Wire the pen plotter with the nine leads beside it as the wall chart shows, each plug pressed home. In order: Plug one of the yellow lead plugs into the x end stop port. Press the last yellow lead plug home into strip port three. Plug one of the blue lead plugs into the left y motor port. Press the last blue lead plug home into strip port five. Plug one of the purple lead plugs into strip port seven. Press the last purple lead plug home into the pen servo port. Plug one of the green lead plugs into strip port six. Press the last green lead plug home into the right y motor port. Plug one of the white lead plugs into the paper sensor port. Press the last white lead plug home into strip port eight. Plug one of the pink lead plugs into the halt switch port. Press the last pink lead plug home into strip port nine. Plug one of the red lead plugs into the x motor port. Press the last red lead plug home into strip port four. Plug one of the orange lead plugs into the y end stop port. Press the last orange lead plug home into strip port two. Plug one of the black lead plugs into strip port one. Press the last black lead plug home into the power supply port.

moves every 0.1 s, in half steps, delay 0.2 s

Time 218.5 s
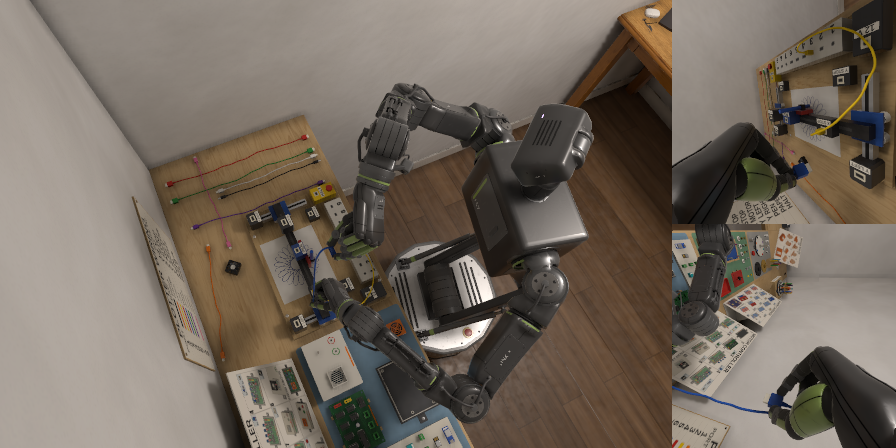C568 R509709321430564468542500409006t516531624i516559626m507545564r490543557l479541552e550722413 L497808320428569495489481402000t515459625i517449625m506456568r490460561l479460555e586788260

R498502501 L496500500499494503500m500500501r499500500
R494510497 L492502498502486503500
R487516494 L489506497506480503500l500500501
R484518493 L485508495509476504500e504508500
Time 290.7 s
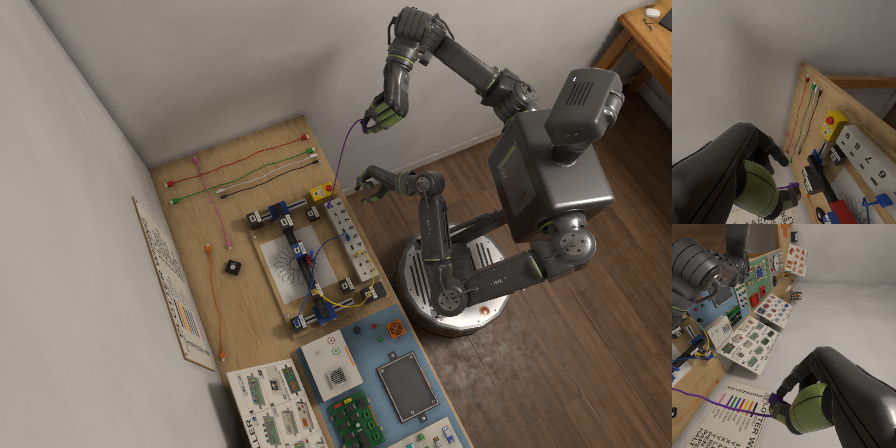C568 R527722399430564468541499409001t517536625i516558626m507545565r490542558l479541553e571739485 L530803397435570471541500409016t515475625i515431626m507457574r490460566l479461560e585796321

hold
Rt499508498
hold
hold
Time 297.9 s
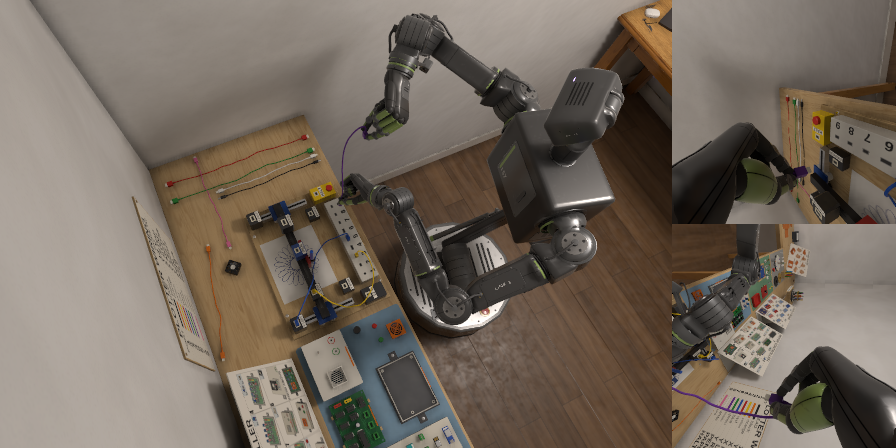C568 R529727398430564469541500409001t516536625i516558626m507545565r490542558l479541553e570742487 L517812397427567487506488401000t516460625i517448626m507457568r490459560l479459555e585791314

R510560489 L509558495512460497500
R508566490e502532520 L507564496505468497500
R506566494 L505566497501480497500
R504556495 L502556496499490498500
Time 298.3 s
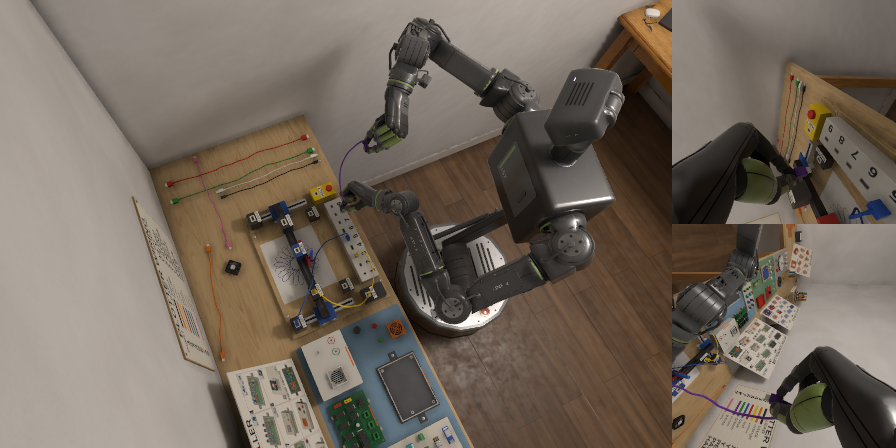C568 R530739396430564469541500409001t516536625i516558626m507545565r490542558l479541553e570748490 L518823395433570475534499406000t516460625i517448626m507457568r490459560l479459555e589803317

R504544495 L502544496501494497500
R502522496 L503522498
R503506498 L503506498
hold
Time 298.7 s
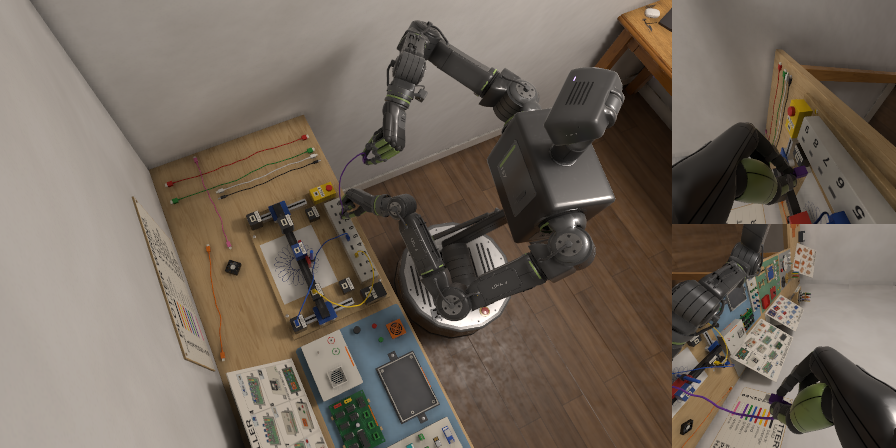C568 R530751396430564468541499409001t516536625i516558626m507545565r490542558l479541553e571754493 L518834394437572470542499409000t516460625i517448626m507457568r490459560l479459555e592809320

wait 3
R502496496
R503496493
hold
R502498496
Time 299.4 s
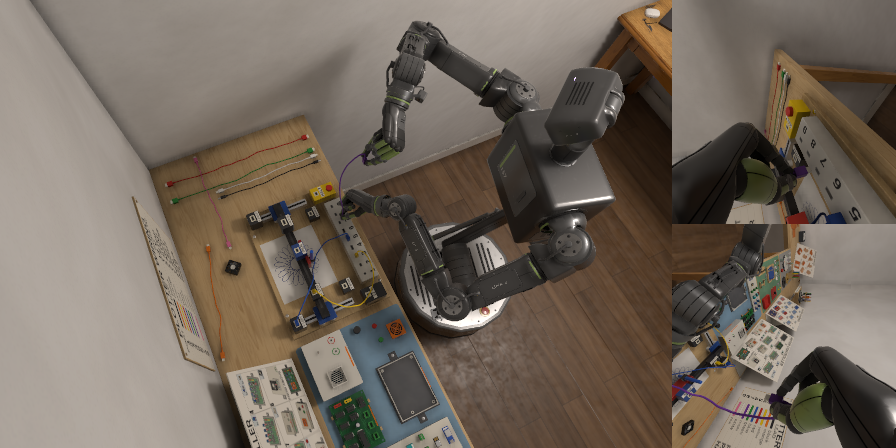C568 R530751396430564468541499409001t516536625i516558626m507545565r490542558l479541553e571755494 L518834394437572470542499409000t516460625i517448626m507457568r490459560l479459555e593810321

hold
hold
R501502497 L501502497
R500506496 L498506497497498499500
R497508495 L495510496497496499500
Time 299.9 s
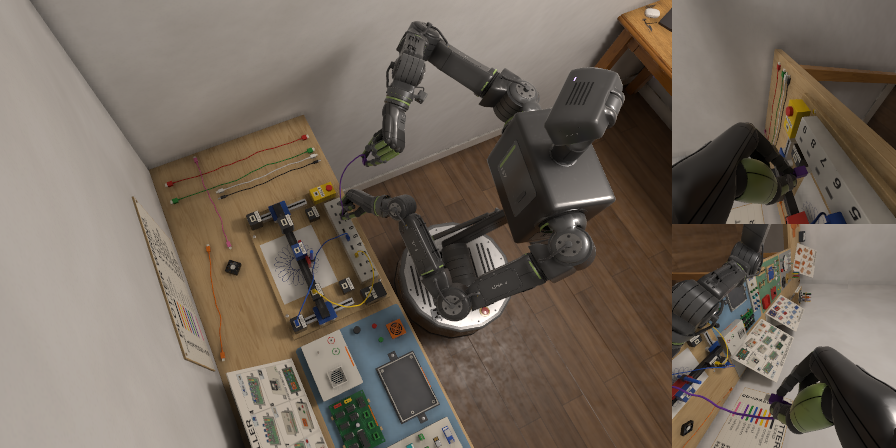C568 R530751395430564468541499409001t516536625i516558626m507545565r490542558l479541553e571755493 L518834394437572470542499409000t516460625i517448626m507457568r490459560l479459555e593810321

R496508493 L496508498498494501500
R497508495 L495508496
R500506496 L498506497499498498500
R501502497t501508497i501493498 L501502497499498498500
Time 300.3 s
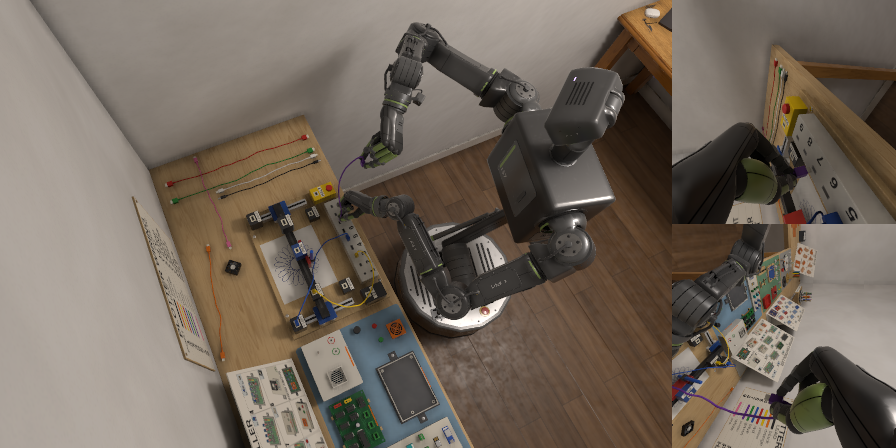C568 R529753395430564468541499409001t516536625i516558626m507545565r490542558l479541553e570756493 L517836394438571467544497410000t516460625i517448626m507457568r490459560l479459555e593810322

L502498499
hold
R503498498
hold
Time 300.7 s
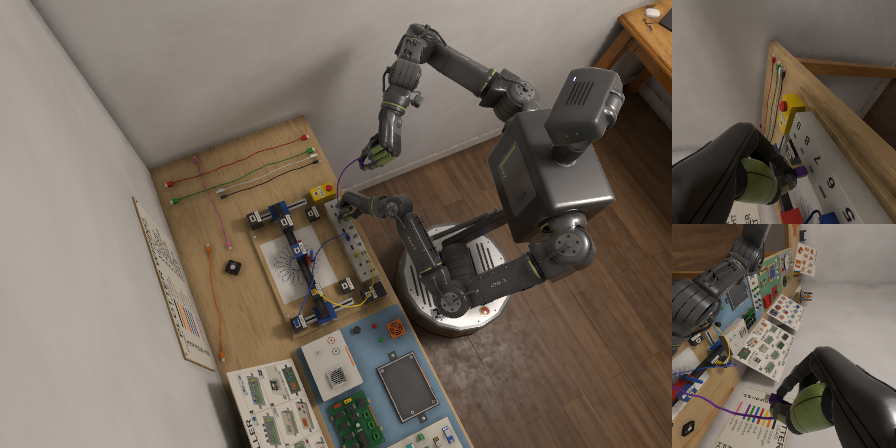C568 R528754394430564468541499409001t516536624i516559626m507545565r490542558l479541553e570756493 L516837393439572466545496411000t516460625i517448626m507457568r490459560l479459555e592811323

hold
L503498498501500502500
L503498498502500503500e500498496
L503502498502498503500
L503502498
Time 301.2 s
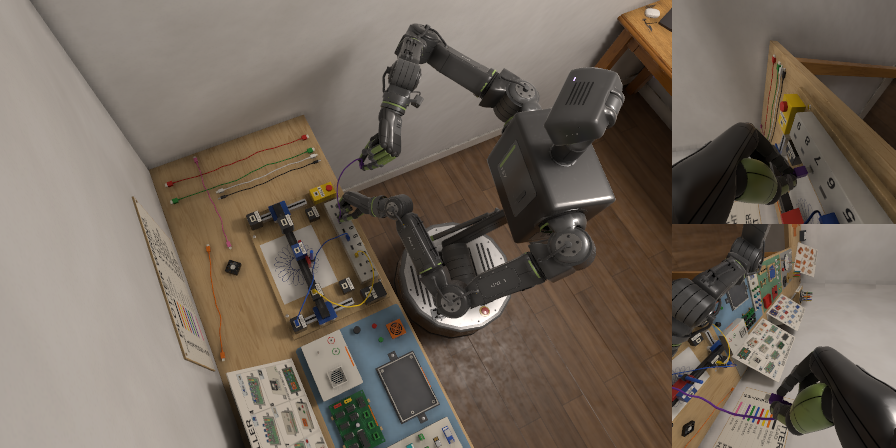C568 R528754394430564468541499409001t516536624i516559626m507545565r490542558l479541553e570756493 L516838394439571466545497411000t516460625i517448626m507457568r490459560l479459555e593811323

L503504498504496502500
L503504498505496501500
L502504496503496501500
hold
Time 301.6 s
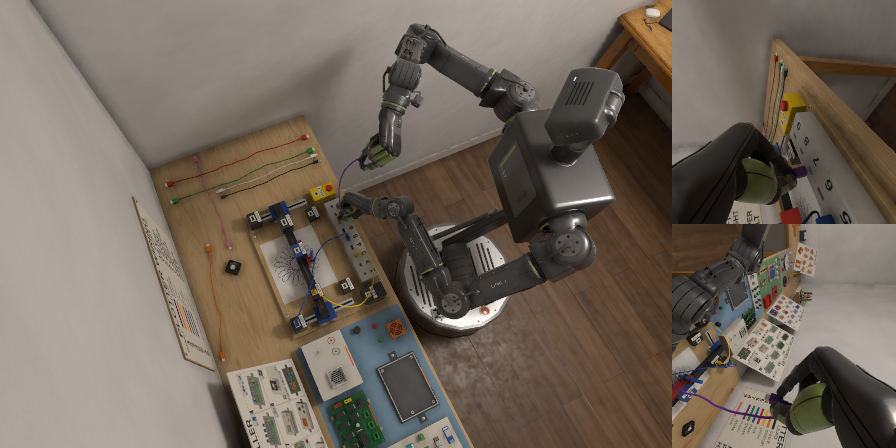C568 R529754394430564468541499409001t516536624i516559626m507545565r490542558l479541553e570756493 L516838393438571467547500412000t516460625i517448626m507457568r490459560l479459555e593811322

Lt500493498i501507498m500499500
Lt500492498m500499499
L502502499502500499500t500490497i501510497r499499499l500500499
L502504496508498498500t500488496i501511496m500500497r500499498l500499498
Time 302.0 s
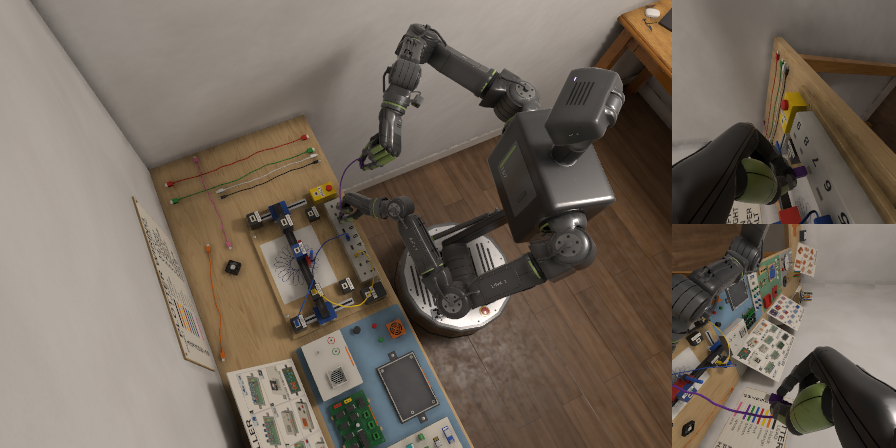C568 R529754394430564468541499409001t516536624i516559626m507545565r490542558l479541553e570756493 L516838393438571466548501412000t516460625i517448626m507456568r490459560l479459555e594812322

L501508495514494496500m500500497r500499497
L501510495518492494500l500499498
L501512495516490493500m500499498r500499498l500500498
L503514493513490495500
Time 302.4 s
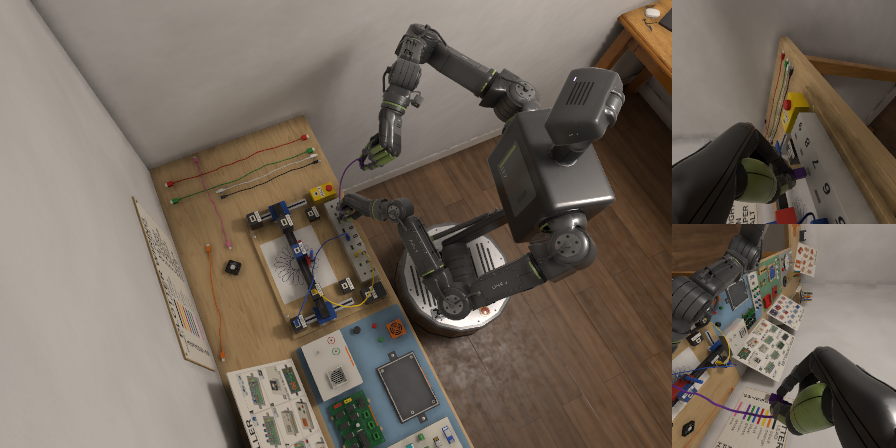C568 R529754394430564468541499409001t516536624i516559626m507545565r490542558l479541553e570756493 L516839393440574470550506414000t515459625i517449626m507456565r490458558l478459553e595813322

L504518495509492499500r499499499l500500499
L502516496504494500500m500500499
hold
L503514498
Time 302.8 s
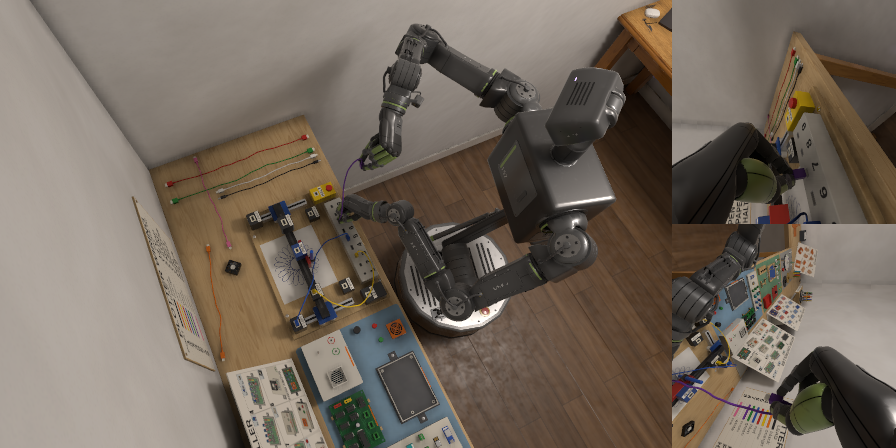C568 R529754394430564468541499409001t516536624i516559626m507545565r490542558l479541553e570756493 L516839393442577473556513418000t514458624i517449626m507455563r490457556l478458551e597816322

hold
hold
L504516500501500497500t502487496i502513495
L504518500502500499500t502487495i502514494
L506518499504498500500
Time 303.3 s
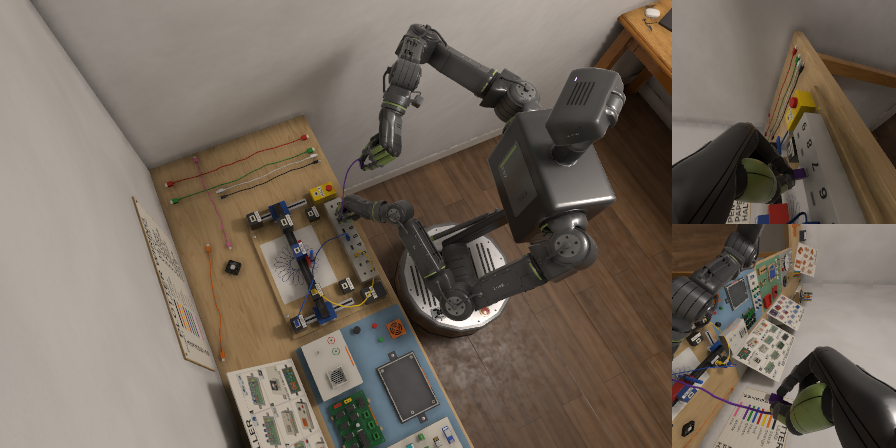C568 R529754394430564468541499409001t516536624i516559626m507545565r490542558l479541553e570756493 L516839393442577473556513418000t514458624i517449626m507455563r490457556l478458551e597816322

L506520499506496499500
L505520497504494500500
L504520495503494501500
L505514497
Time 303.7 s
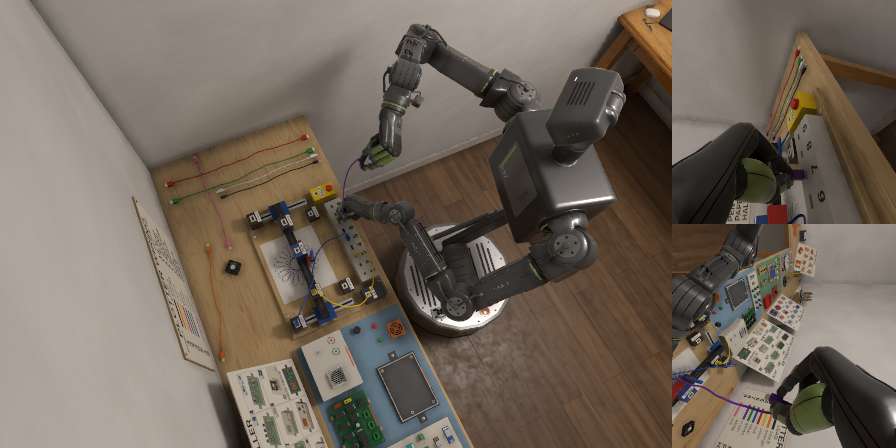C568 R529754394430564468541499409001t516536624i516559626m507545565r490542558l479541553e570756493 L517840393442577475557517420000t512456624i516448626m507455563r490457556l478458551e598817322

hold
hold
Rt500507498i501492497 L501512495
L502512496
